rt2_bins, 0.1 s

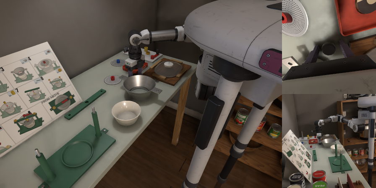R 670 60 819, 0 0 -100, 31 -95 0, 67. Base. Camera -64 517 1360, 66 -44 -61, -56 -83 1

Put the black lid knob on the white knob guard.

0 128 128 128 128 128 128 190 128 128 128
